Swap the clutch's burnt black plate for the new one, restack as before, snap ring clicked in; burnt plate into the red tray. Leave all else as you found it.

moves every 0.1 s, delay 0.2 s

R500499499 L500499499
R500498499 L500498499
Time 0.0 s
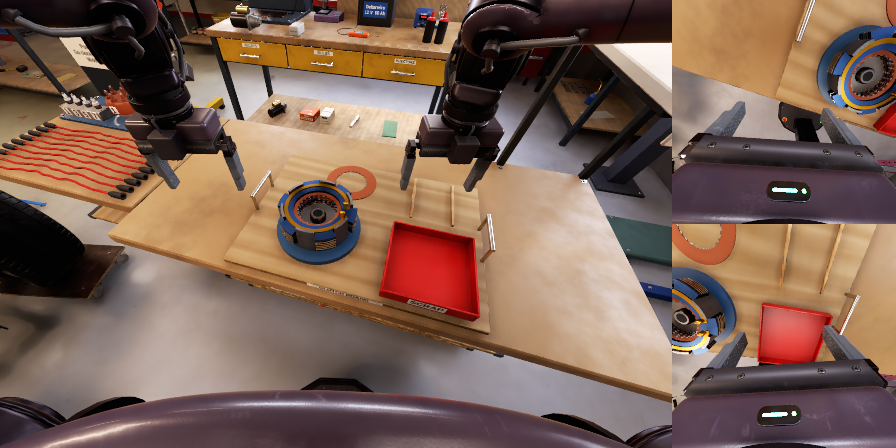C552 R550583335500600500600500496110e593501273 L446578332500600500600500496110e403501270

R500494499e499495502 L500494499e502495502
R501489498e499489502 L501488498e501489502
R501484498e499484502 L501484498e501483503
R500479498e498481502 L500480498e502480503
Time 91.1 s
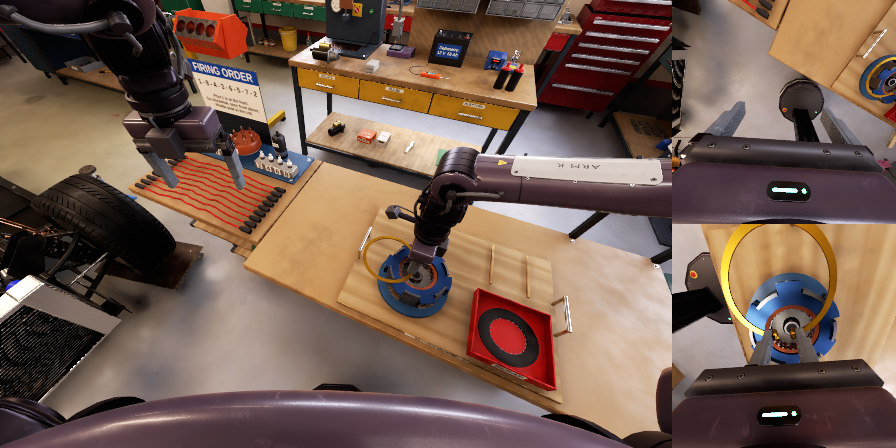C552 R558641324500600499543501590033e612543283 L446577331500600500600500496110e403501269

R531504490
R518507494
R507508498
R501505499
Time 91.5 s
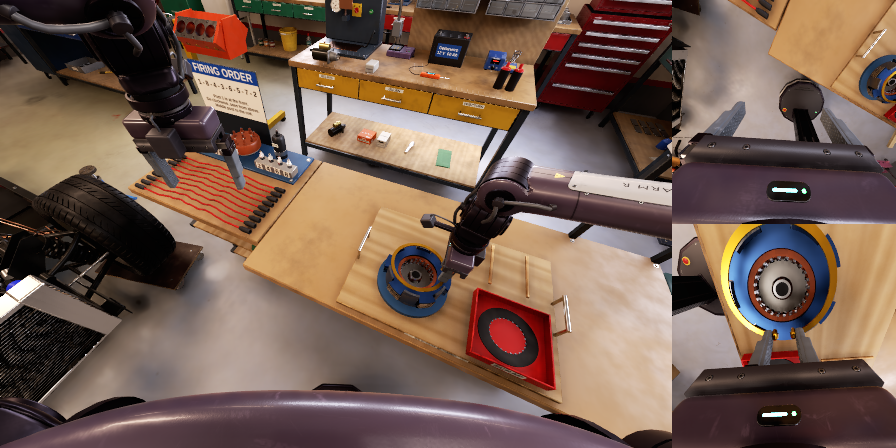C552 R571643321500600500543500590033e619544274 L446577331500600500600500496110e402501269

hold
hold
hold
hold
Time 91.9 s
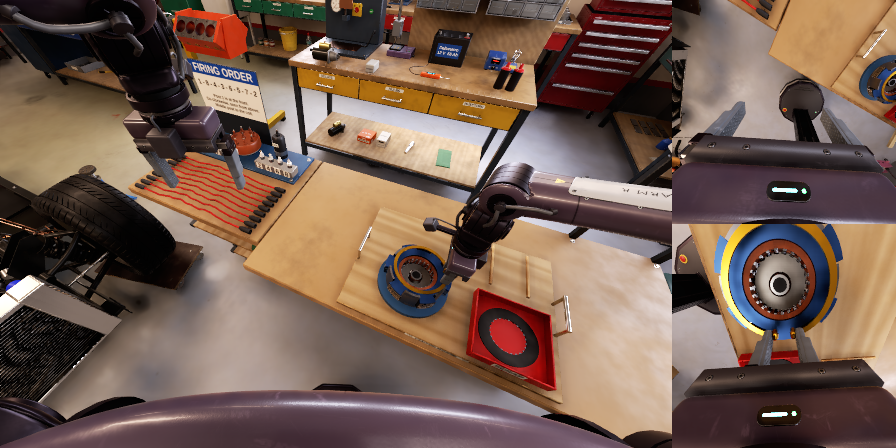C552 R573645320500600500543500590033e620545273 L446577331500600500600500496110e403501269

hold
R498499499
hold
R498499499
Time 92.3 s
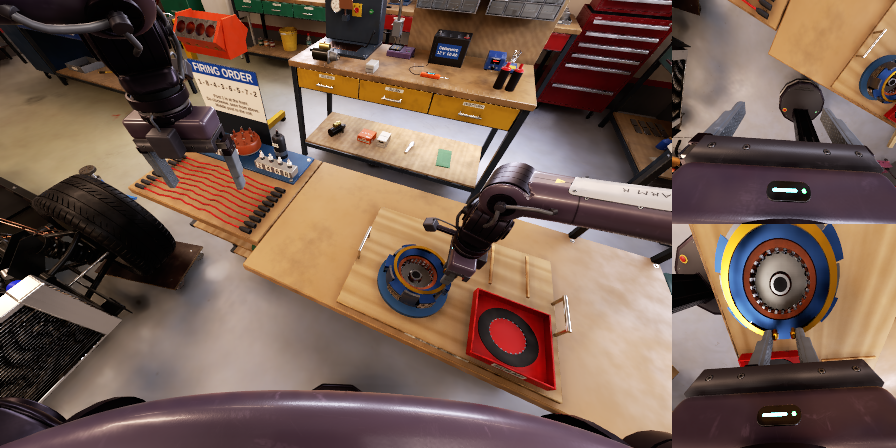C552 R573645320500600500543500590033e620545273 L446577331500600500600500496110e403501269

R499499499
hold
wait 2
R500500499
R500501499500501500500
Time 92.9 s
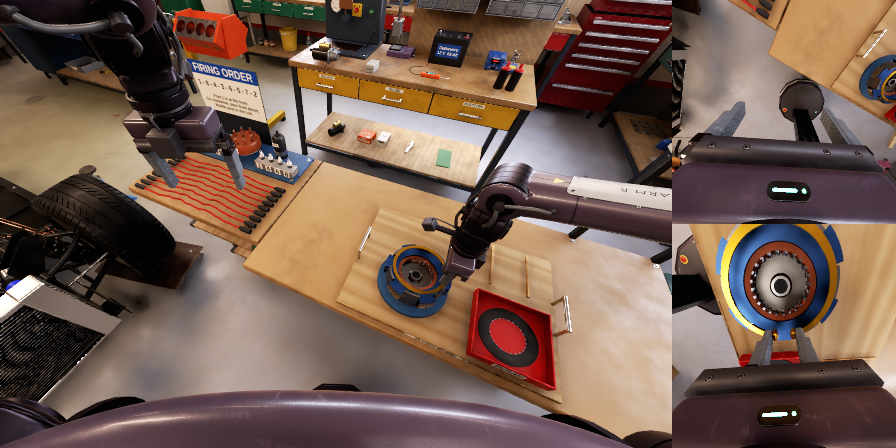C552 R572645320500600500543500590033e620545273 L446577331500600500600500496110e403501269

R500503499
R500504499
R499505499
R499505499
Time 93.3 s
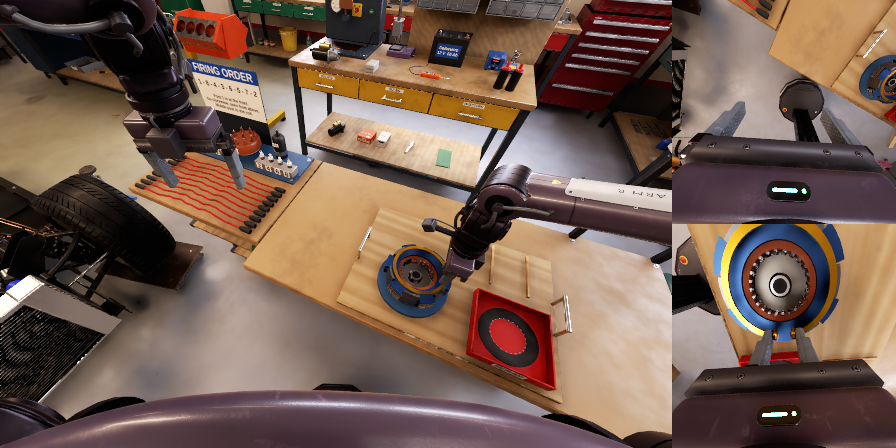C552 R572647320500600499544501590033e620546274 L446577331500600500600500496110e403501269

R500504499
R500503498
hold
hold
